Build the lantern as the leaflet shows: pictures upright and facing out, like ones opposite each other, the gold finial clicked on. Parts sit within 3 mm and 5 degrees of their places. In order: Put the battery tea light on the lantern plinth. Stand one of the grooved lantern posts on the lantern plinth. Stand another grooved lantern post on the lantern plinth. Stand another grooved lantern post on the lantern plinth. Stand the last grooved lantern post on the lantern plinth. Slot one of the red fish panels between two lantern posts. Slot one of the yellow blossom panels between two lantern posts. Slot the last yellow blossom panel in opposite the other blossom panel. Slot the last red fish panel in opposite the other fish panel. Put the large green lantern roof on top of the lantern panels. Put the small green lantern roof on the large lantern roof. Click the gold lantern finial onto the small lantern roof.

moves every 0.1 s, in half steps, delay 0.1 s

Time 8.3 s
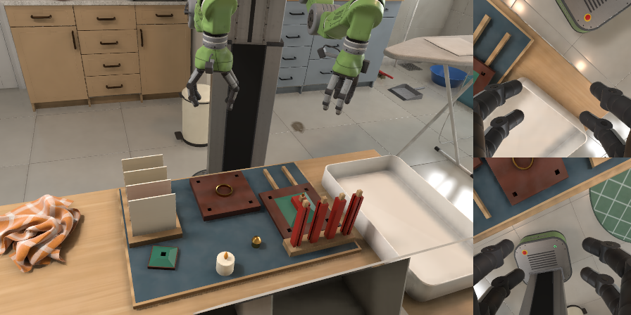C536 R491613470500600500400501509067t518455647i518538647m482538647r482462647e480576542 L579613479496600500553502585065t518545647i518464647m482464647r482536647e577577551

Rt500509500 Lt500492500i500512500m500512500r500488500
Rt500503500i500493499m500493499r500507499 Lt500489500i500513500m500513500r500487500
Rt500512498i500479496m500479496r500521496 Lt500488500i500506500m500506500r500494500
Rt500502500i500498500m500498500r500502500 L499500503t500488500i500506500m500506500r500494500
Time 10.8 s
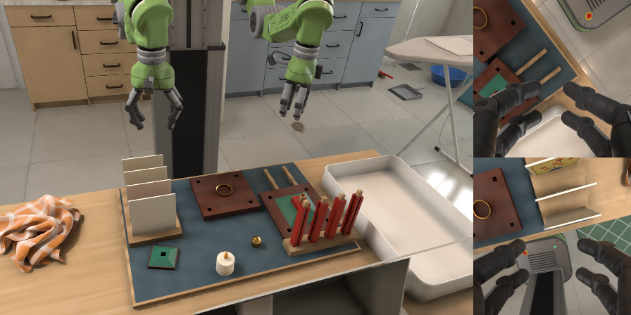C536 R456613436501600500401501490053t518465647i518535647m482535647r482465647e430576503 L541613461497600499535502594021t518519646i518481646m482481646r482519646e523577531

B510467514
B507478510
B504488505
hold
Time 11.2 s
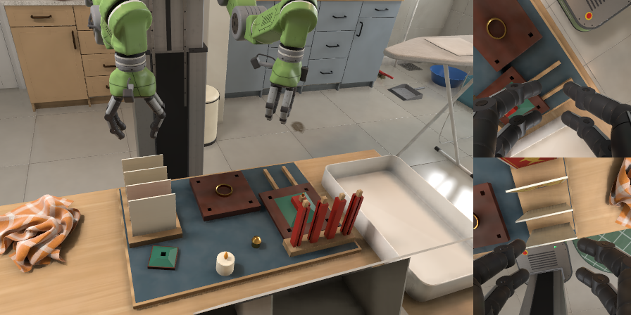C536 R450613428501600500401501486053t518465647i518535647m482535647r482465647e423576496 L534613456497600499532502595021t518519646i518481646m482481646r482519646e515577527

hold
hold
hold
hold
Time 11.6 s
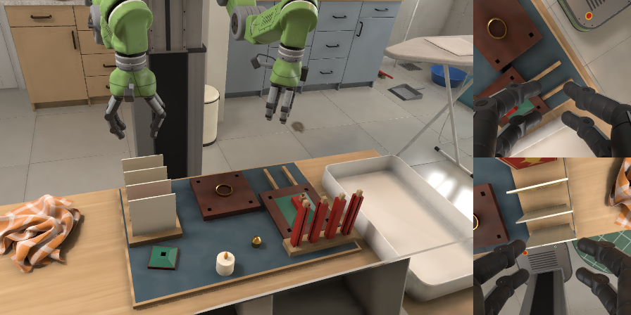C536 R451613429501600500401501486053t518465647i518535647m482535647r482465647e423576496 L534613457497600499531502595021t518519646i518481646m482481646r482519646e515577526

hold
R508494490497500499500
R523490480492498498500e511498487
R542498466485496498500e517504481
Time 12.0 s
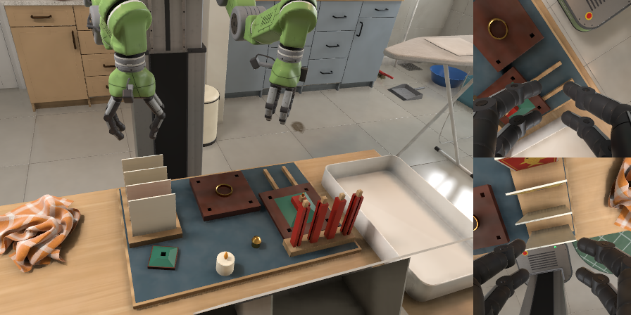C536 R452612427501600498401501486053t518465647i518535647m482535647r482465647e424576494 L534613456497600499532502595021t518519646i518481646m482481646r482519646e515577526

R556510450477494497500
R565520441472494496500
R567524437466492494500
R565528438463492492500
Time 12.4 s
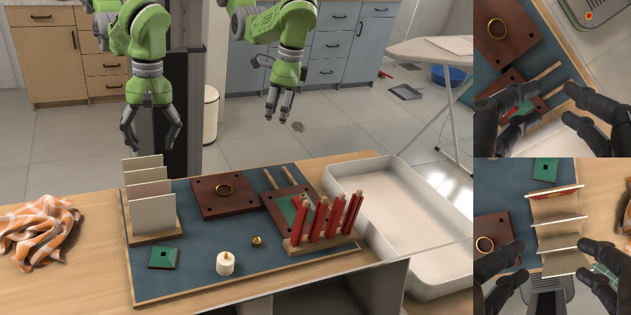C536 R464615415503598482402500482053t518465647i518535647m482535647r482465647e429582489 L534613456497600499532502595021t518519646i518481646m482481646r482519646e515577526

R561528443463492489500
R561528445463492489500
R561530445464492491500
R560534444463490489500
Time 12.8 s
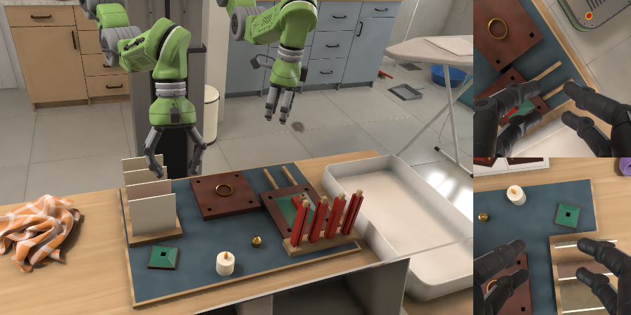C536 R478622401511591459403500476053t518465647i518535647m482535647r482465647e433590489 L534613456497600499532502595021t518519646i518481646m482481646r482519646e515577526

R561538443463490489500
R560540441465492488500
R562542440466492490500
R558542445472492491500
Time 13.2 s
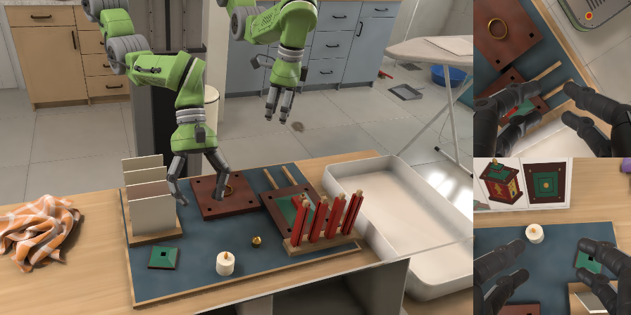C536 R492630387519577439405500470053t518465647i518535647m482535647r482465647e436594487 L534613456497600499532502595021t518519646i518481646m482481646r482519646e515577526

R550540451476494491500
R535534465
R520528479493498497500
R507514491
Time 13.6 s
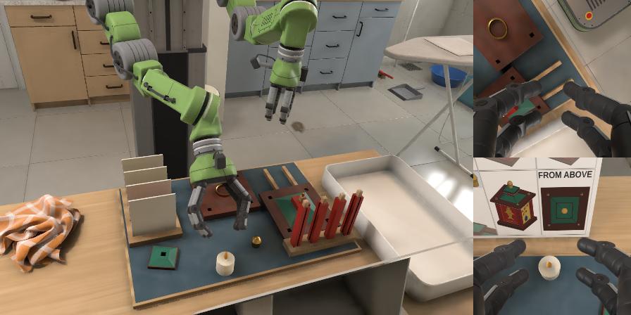C536 R502638377524568431406500467053t518465647i518535647m482535647r482465647e441593482 L534613456497600499532502595021t518519646i518481646m482481646r482519646e515577526

hold
R497498502
hold
R498502501
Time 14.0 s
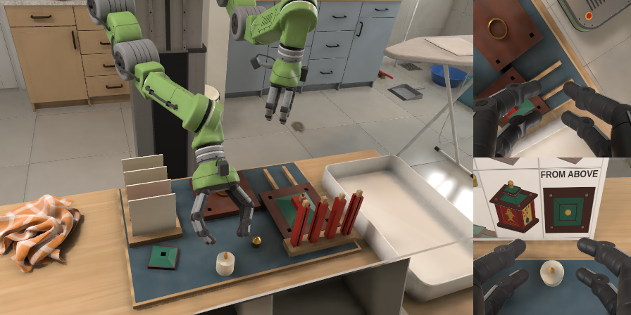C536 R503639377525567430406500466053t518465647i518535647m482535647r482465647e441593482 L534613457497600499532502595021t518519646i518481646m482481646r482519646e515577526

R501514497
R503528493
R502538492
R502542492497500499500
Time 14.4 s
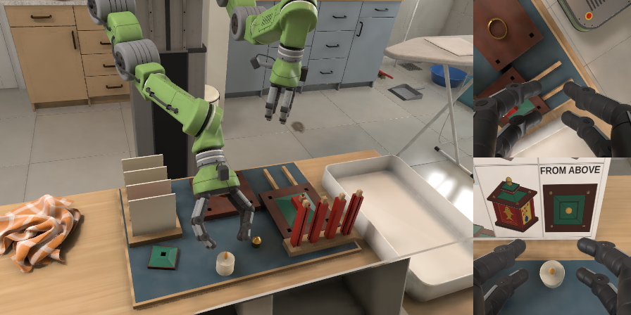C536 R503644375525567430406500467053t518465647i518535647m482535647r482465647e442593480 L534613456497600499532502595021t518519646i518481646m482481646r482519646e515577526

R501538495
R501530497
R500524500500498500500
R500520500
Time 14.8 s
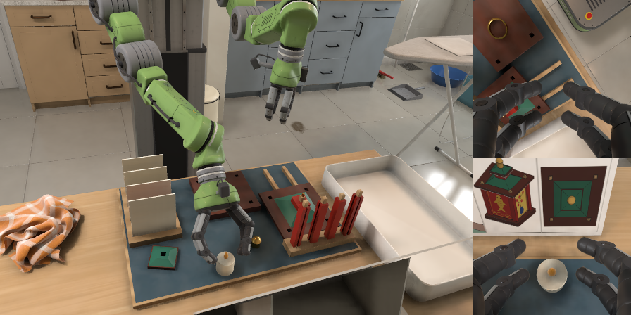C536 R504652374525566430406500466053t518465647i518535647m482535647r482465647e443593478 L534613456497600499532502595021t518519646i518481646m482481646r482519646e515577526

R500510500
R498504501
hold
Rt500503500i500497500m500497500r500503500
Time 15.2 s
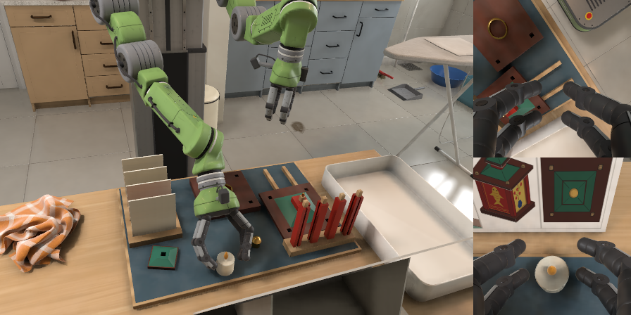C536 R504654374525567430406500466053t518465647i518535647m482535647r482465647e444592477 L534613456497600499532502595021t518519646i518481646m482481646r482519646e515577526

Rt500509500i500492500m500492500r500508500
Rt500506500i500495500m500495500r500505500
Rt500506498i500491498m500491498r500509498
Rt500503500i500498500m500498500r500502500
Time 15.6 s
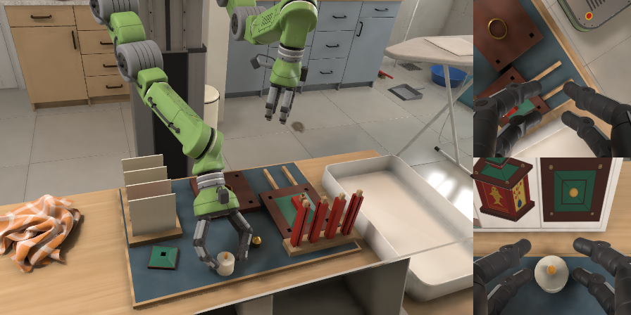C536 R504654374526567430406500466041t518472647i518529647m482529647r482471647e444592477 L534613456497600499532502595021t518519646i518481646m482481646r482519646e515577526

Rt500505500i500496500m500496500r500504500
Ri500497501m500497501r500499501
Rt500503499i500494499m500494499r500506499
Rt500508497i500486495m500485495r500516495
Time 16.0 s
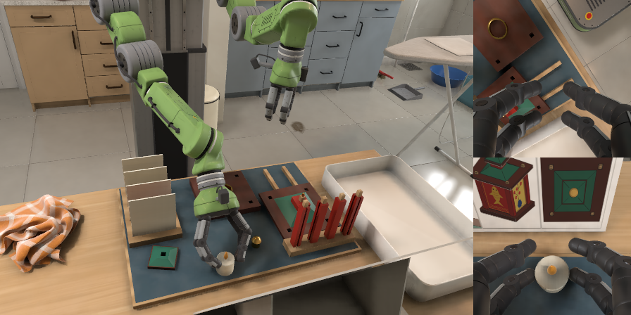C536 R504654374526567430406500466031t518477646i518524646m482525647r482473647e444592477 L534613456497600499532502595021t518519646i518481646m482481646r482519646e515577526

Rt500514495i500479492m500477492r500524492
Rt500510497i500485495m500480493r500521493
Rt500493503i500510504m500499500r500502500
Rm500499501r500502501
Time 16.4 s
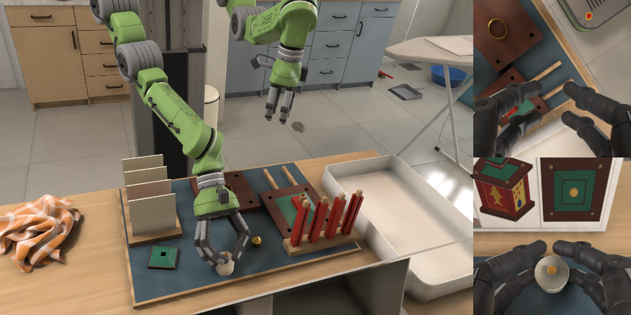C536 R504654374525567430406500466001t518489642i518506640m482524646r482476646e444592477 L534613456497600499532502595021t518519646i518481646m482481646r482519646e515577526

Ri500514505m500498501r500503501
Rm500496500r500504500
R498496501r500505499
R499486503m500495499
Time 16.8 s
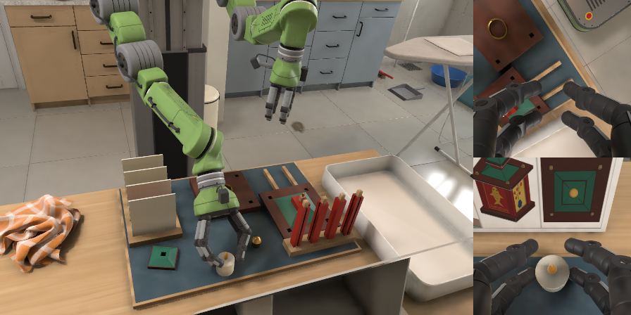C536 R504654374526567430406500466027t518478646i518522646m482525647r482475648e444592477 L534613456497600499532502595021t518519646i518481646m482481646r482519646e515577526

R500472507r500505499
R498468524m500494499r500506499
R496468544r500506498
R497472569m500493498r500507498
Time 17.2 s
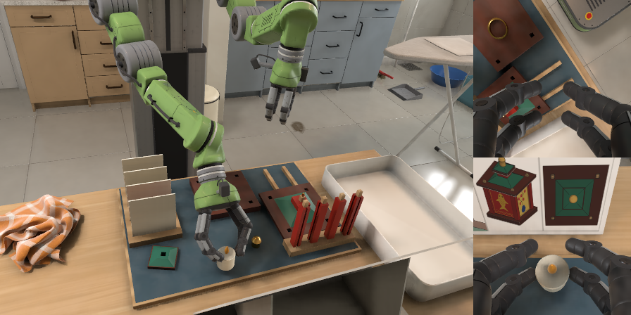C536 R504649377526567430406500466028t518478646i518522647m482525648r482475647e441595483 L534613456497600499532502595021t518519646i518481646m482481646r482519646e515577526

R498474587
R498478594m500492498r500507498
R497482597m500492498
R498488599m500491498r500508498
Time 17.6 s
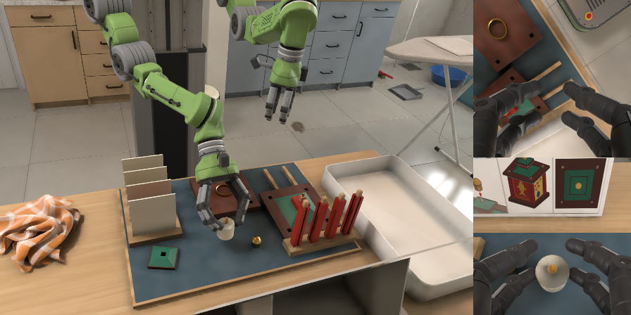C536 R504644395526567430406500466028t518478646i518522647m482525647r482476647e433600497 L534613457497600499532502595021t518519646i518481646m482481646r482519646e515577526

R498492599m500491497
R498494599
R498498599m500490497r500509497
R498506587
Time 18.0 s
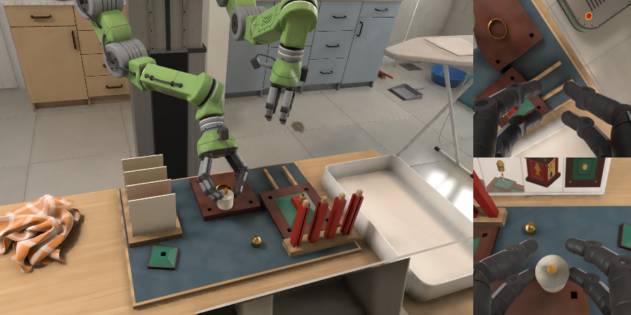C536 R503642417526566430406500466028t518478646i518522647m482525647r482475647e425603509 L534613456497600499532502595021t518519646i518481646m482481646r482519646e515577526

R500510570m500490497r500510497
R500514547m500489497
R500516528
R498512513r500511497
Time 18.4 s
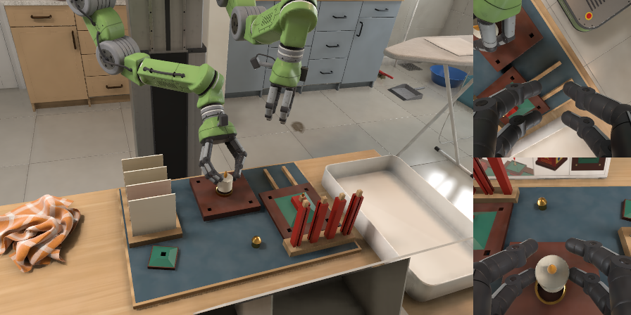C536 R503645430525566430406500466028t518478646i518522647m482524647r482476647e420604513 L534613457497600499532502595021t518519646i518481646m482481646r482519646e515577526

R499504505m500488497
hold
Rr500512497
Rm500487496
R499502503
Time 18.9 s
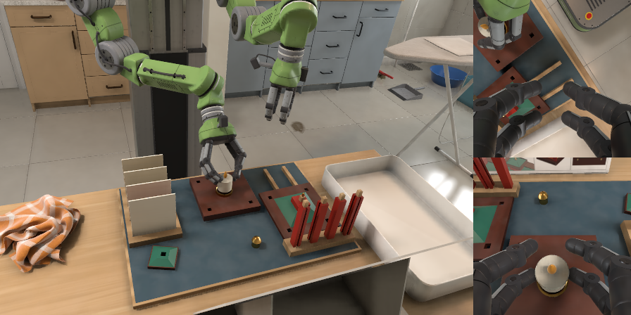C536 R503646431525567430406500466028t518478646i518522647m482524647r482476647e420604513 L534613456497600499532502595021t518519646i518481646m482481646r482519646e515577526

R499508503r500513496
R499510503m500487496
R499508503m500486496
R499508503r500514496
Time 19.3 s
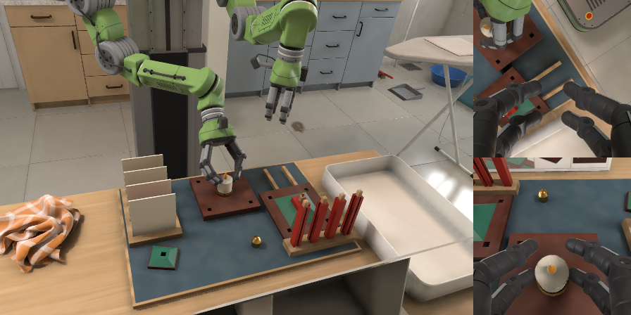C536 R503647431525567430406500466028t518478646i518522647m482524647r482476647e420604513 L534613456497600499532502595021t518519646i518481646m482481646r482519646e515577526

R499510503
R499510503m500485496
R498504501r500514496
R498500501r500515496
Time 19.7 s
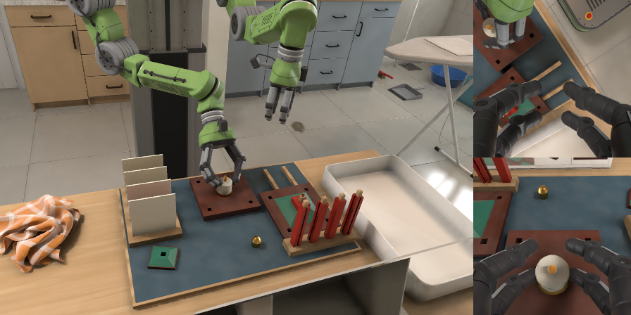C536 R503649431525567430406500466028t518478646i518522647m482524647r482476647e420604513 L534613456497600499532502595021t518519646i518481646m482481646r482519646e515577526

Rm500484495
hold
Rt500494500i500506500m500489496r500510497
Rt500489500i500511500m500496497r500503498
Rt500484500i500516500m500504498r500495499
Rm500507499r500492499
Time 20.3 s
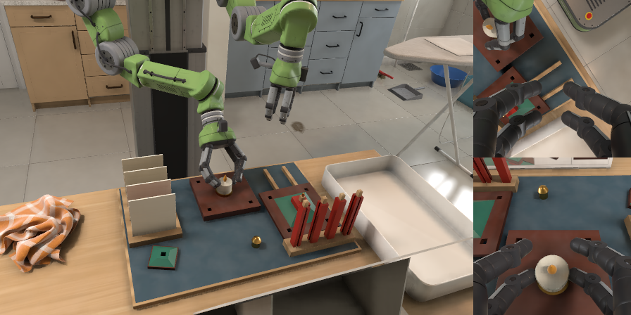C536 R503649431525567430406500466049t518467647i518532647m482526645r482474646e420604513 L534613456497600499532502595021t518519646i518481646m482481646r482519646e515577526

Rm500509500r500490500
Rm500510501r500490501
Rm500509501r500492501
Rm500506501
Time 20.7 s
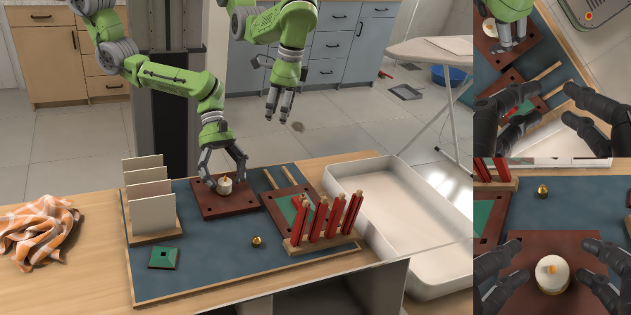C536 R503649431525567430406500466062t518461647i518539647m482536646r482463647e420604513 L534613456497600499532502595021t518519646i518481646m482481646r482519646e515577526

hold
hold
R498478501 L501504497499516498500
R498458501 L505510492497532495500e501498497
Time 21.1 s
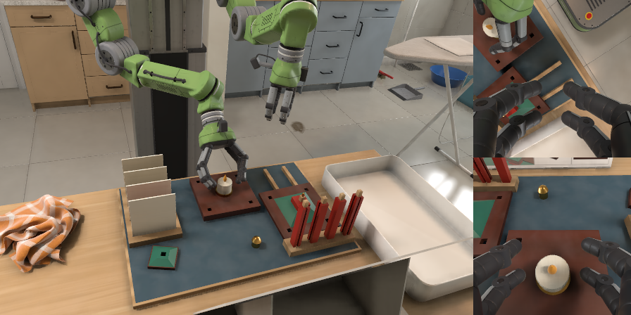C536 R503648431526567430406500466062t518461647i518539647m482539646r482461647e420604513 L534614456497600499536502593021t518519646i518481646m482481646r482519646e515578526

R496448500503500501500e500490500 L509514488496550493500e499496498
R493444497505500501500 L510518482495564491500
R478444487512500505500 L511520479496570489500
R463444473518502508500 L511518475496570489500
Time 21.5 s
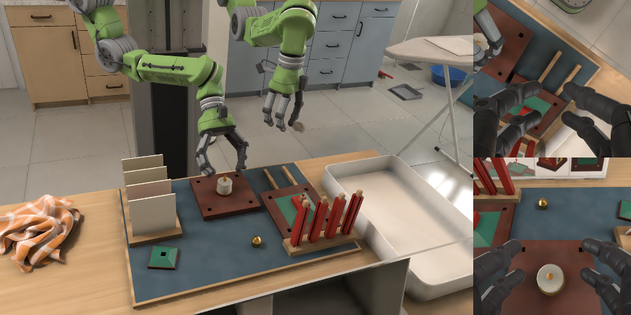C536 R501636430525570433406500466062t518461647i518539647m482539646r482461647e421602513 L537618452502600496573501569021t518519646i518481646m482481646r482519646e515578525

R444450461525502511500 L511518475496572489500
R435454453529500510500 L511518475496572486500
R432460452532500511500 L510516473496572486500
R433466454533502513500 L509516472496570486500
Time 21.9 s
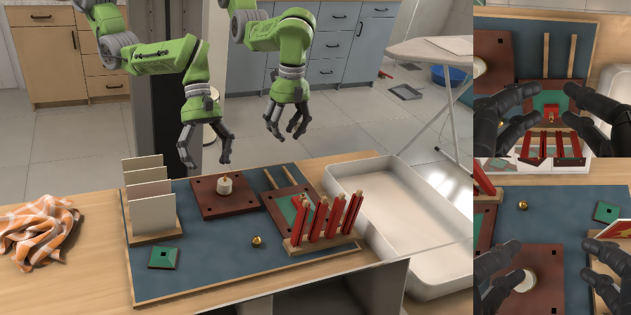C536 R488627421519584449406500466062t518461647i518539647m482539646r482461647e425597506 L540622446508599492598494521021t518519646i518481646m482481646r482519646e515579523

R433470454533502513500 L509514472497570483500
R433472454533500513500 L509512472497572483500
R433474454533500513500 L506512471497572483500
R432476452533500513500 L505510469499570482500
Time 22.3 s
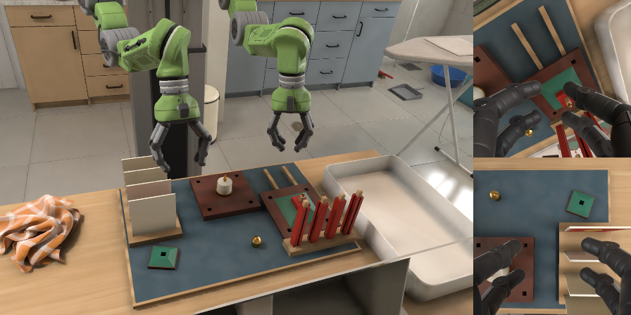C536 R474621411511595471406501466062t518461647i518539647m482539646r482461647e429588491 L542625439513598484593482468021t518519646i518481646m482481646r482519646e515580522

R428476450533502513500 L504508467498570480500
R424476447530502512500 L504508467498570480500
R425476449528500511500 L504506467498570478500
R430478453522500510500 L503504466497570476500
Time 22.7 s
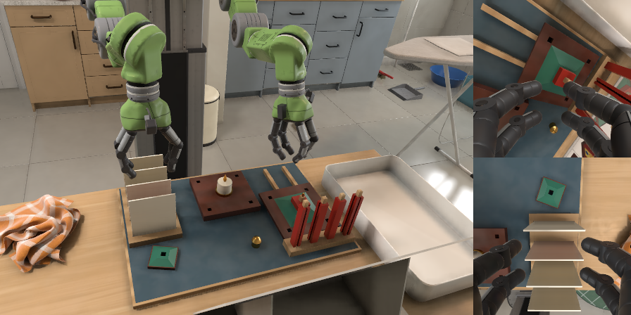C536 R458617400503600494406501466062t518461647i518539647m482539646r482461647e430575474 L543627431517596476560471426021t518519646i518481646m482481646r482519646e515581520

R444484464513500506500 L500504465499568475500
R462490479 L498502466499568475500
R479494492 L499498468498568473500
L499498468497568472500
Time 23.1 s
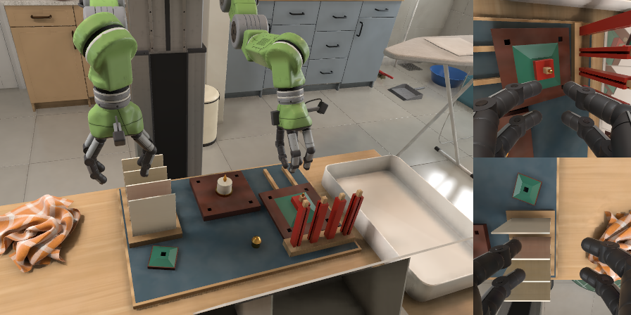C536 R449615394500600500406500466062t518461647i518539647m482539646r482461647e428569467 L543628422520592466509464407021t518519646i518481646m482481646r482519646e515581519

L497498464499566470500
L496496463498566469500
Re501502497 L495494464498566466500e499494494
L493492465498564466500
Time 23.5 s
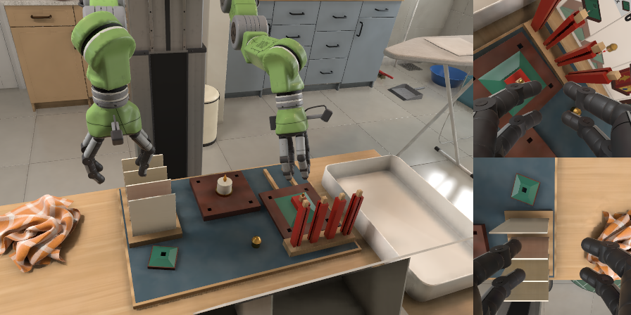C536 R449615394500600500406500466062t518461647i518539647m482539646r482461647e428569467 L543627414521587456455468416021t518519646i518481646m482481646r482519646e514581517

L492488463497564464500
L491488466496562463500
L492486467496560463500
L492486470497554464500
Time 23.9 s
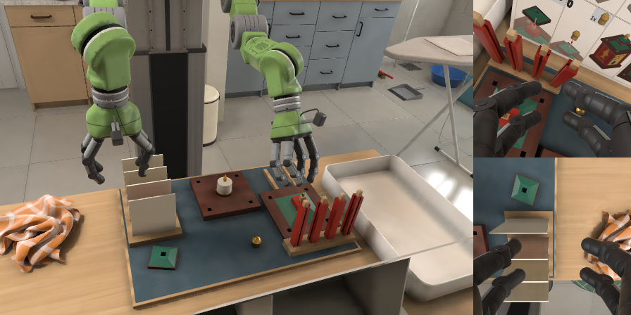C536 R449615394500600500406500466062t518461647i518539647m482539646r482461647e428570467 L541625405521581445416486448021t518519646i518481646m482481646r482519646e514580516

L493488476497542472500
L494490485497530479500
L496494493497516488500
hold
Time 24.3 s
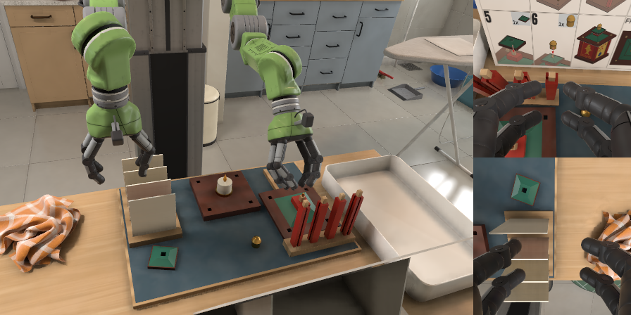C536 R449615394500600500406500466062t518461647i518539647m482539646r482461647e428570467 L540623401520576439405501469021t518519646i518481646m482481646r482519646e514581515

hold
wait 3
L500496504
R502498503
hold
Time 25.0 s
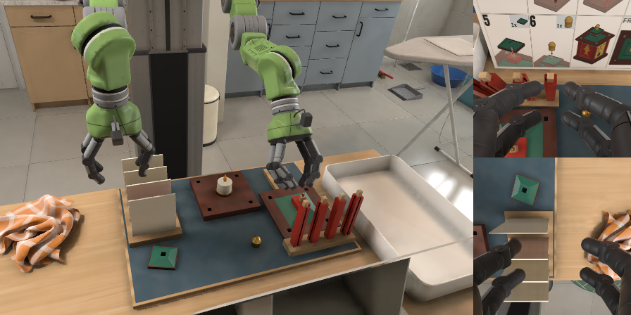C536 R449615394500600500406500466062t518461647i518539647m482539646r482461647e429570467 L540623401520576439405501469021t518519646i518481646m482481646r482519646e514581516

hold
hold
L504514491
L507530480
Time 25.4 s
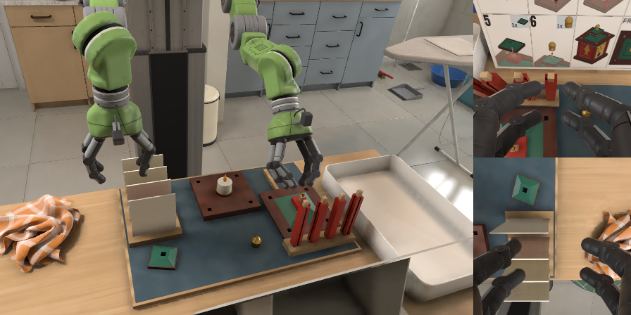C536 R449615394500600500406500466062t518461647i518539647m482539646r482461647e429570467 L540624400520576439405501469021t518519646i518481646m482481646r482519646e514581515

L509538476499500503500
L508538482
L505534488
L502526496
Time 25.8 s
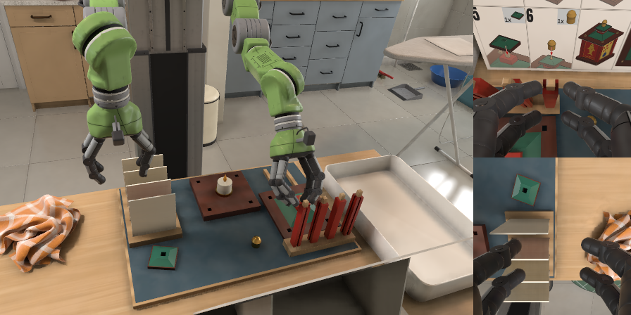C536 R449615394500600500406500466062t518461647i518539647m482539646r482461647e429570467 L542632395519577439405499469021t518519646i518481646m482481646r482519646e515582510

L503514501
hold
hold
hold
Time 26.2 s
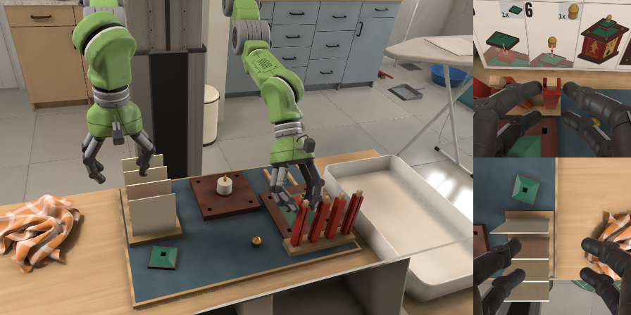C536 R449615394500600500406500466062t518461647i518539647m482539646r482461647e429570467 L542634395519576439405499469021t518519646i518481646m482481646r482519646e515582510

Lt500496500i500504500m500504500r500496500
hold
Li500504500m500504500r500496500
Lt500501500i500499500m500504500r500496500
Li500499500m500504500r500496500
